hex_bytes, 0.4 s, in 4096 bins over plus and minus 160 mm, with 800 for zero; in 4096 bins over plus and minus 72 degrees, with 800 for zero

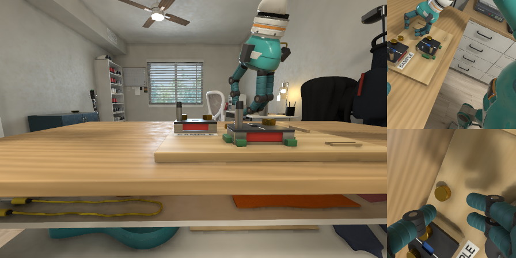R 122 2 385, -11 88 46, 46 46 -76, 32, tips 0 -25 145, 12 24 147, -12 24 146. L -222 -236 165, 88 46 12, 27 -27 -93, 126, tips 0 75 145, 12 -74 147, -12 -74 147. Base. Camera 87, 0 17 99, 100 0 0

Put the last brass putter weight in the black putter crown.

81767B959631718621C00800800800800800800800800800800800800800800800000800800800800800800800800800800800800
